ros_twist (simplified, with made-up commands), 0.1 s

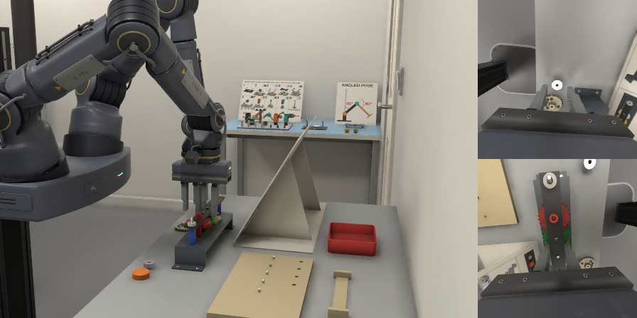R 427 -5 867, 0 -1 -100, -100 -1 0, 27. L 346 155 825, 0 0 -100, 100 0 0, 39. Base. Camera 790 -1205 1257, -23 95 -21, 97 23 1

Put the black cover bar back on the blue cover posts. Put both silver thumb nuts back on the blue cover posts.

right_twist: {linear: {x: -0.001, y: 0.004, z: 0.000}, angular: {x: 0.00, y: 0.00, z: 0.00}}
right_gripper: {position: 0.042}
left_twist: {linear: {x: 0.000, y: 0.000, z: 0.000}, angular: {x: 0.00, y: 0.00, z: 0.00}}
left_gripper: {position: 0.039}
cmd_vel: {linear: {x: 0.000, y: 0.000}, angular: {z: 0.00}}
